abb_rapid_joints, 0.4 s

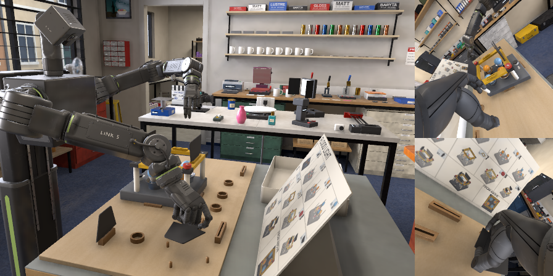R joints 100 45 -118 75 70 -47 59, 668 -323 78, 0 0 -100, 96 -27 0, 26, tips 13 13 91, 13 65 91, 5 38 54, -9 35 48, -18 35 44. L joints 119 58 -107 100 128 -65 -39, 493 195 250, 0 0 -100, -26 96 0, 60, tips 13 -3 104, 20 -75 105, 5 -76 105, -8 -34 56, -18 -33 50. Torso joints 734. Base. Camera 860 -964 476, -23 94 -26, 97 25 3
T_ROB_R: MoveAbsJ [100.0,44.6,-118.3,74.6,70.0,-47.1,59.2], vmax, fine, tool0;
T_ROB_R: g_MoveTo 25.7;
T_ROB_R: Set_thumb [13.3,13.1,90.7];
T_ROB_R: Set_index [13.3,65.0,91.3];
T_ROB_R: Set_middle [5.1,37.8,53.9];
T_ROB_R: Set_ring [-8.8,35.1,48.4];
T_ROB_R: Set_little [-18.0,34.9,43.6];
T_ROB_L: MoveAbsJ [118.7,58.5,-107.2,100.1,127.8,-64.6,-38.8], vmax, fine, tool0;
T_ROB_L: g_MoveTo 60.1;
T_ROB_L: Set_thumb [12.8,-2.8,104.3];
T_ROB_L: Set_index [19.6,-75.2,105.2];
T_ROB_L: Set_middle [5.1,-75.8,105.0];
T_ROB_L: Set_ring [-8.4,-34.0,55.5];
T_ROB_L: Set_little [-17.6,-33.1,49.7];
Set_torso [734.0];
Set_base [0.0,0.0,0.0];

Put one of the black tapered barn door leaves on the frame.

T_ROB_R: MoveAbsJ [103.6,44.9,-119.0,75.6,72.7,-49.1,57.5], vmax, fine, tool0;
T_ROB_R: g_MoveTo 10.5;
T_ROB_R: Set_thumb [14.8,25.6,87.7];
T_ROB_R: Set_index [15.5,52.1,87.4];
T_ROB_R: Set_middle [5.1,37.8,52.9];
T_ROB_R: Set_ring [-8.8,36.1,47.4];
T_ROB_R: Set_little [-17.6,34.9,43.4];
T_ROB_L: MoveAbsJ [118.6,58.5,-107.2,100.2,127.7,-64.5,-38.8], vmax, fine, tool0;
T_ROB_L: g_MoveTo 60.3;
T_ROB_L: Set_thumb [12.9,-2.9,104.4];
T_ROB_L: Set_index [19.6,-75.4,105.2];
T_ROB_L: Set_middle [5.1,-75.2,104.9];
T_ROB_L: Set_little [-18.1,-33.2,49.2];
Set_torso [734.9];
Set_base [0.0,-0.1,0.0];
